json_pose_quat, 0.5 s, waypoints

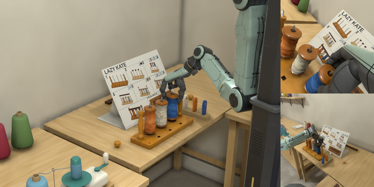R 475 14 134, 1 3 -100, 83 55 2, 40, tips 20 23 149, 30 84 150, 9 80 150, -14 51 67. Base. Camera -1022 1343 1013, 73 -56 -39, -60 -80 1
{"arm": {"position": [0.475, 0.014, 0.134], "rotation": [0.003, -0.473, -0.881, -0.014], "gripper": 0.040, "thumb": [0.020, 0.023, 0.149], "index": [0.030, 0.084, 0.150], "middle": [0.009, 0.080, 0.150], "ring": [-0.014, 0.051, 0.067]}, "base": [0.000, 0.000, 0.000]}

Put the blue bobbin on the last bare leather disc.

{"arm": {"position": [0.474, 0.015, 0.129], "rotation": [0.001, -0.474, -0.881, -0.014], "gripper": 0.025, "thumb": [0.021, 0.031, 0.148], "index": [0.029, 0.078, 0.149], "middle": [0.009, 0.078, 0.150]}}
